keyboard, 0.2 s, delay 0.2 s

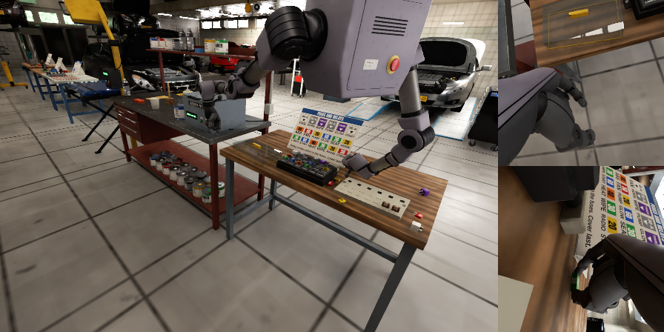R 630 614 1209, 65 66 39, -41 -13 90, 10, tips 12 31 123, 22 67 125, 5 44 68, -11 40 59, -27 38 55. L -177 414 1187, -11 82 -57, -36 -56 -74, 24, tips 15 -20 124, 23 -73 125, 5 -44 74, -11 -40 66, -27 -38 59. Base. Camera 631, 2 46 89, 100 -4 0

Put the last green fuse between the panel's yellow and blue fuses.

R> d19 r9 s20 k5 e1 l12 x10 thumb 0 3 -1 index 0 -2 -1 middle 0 0 -1 ring 0 1 -1 little 0 1 -1
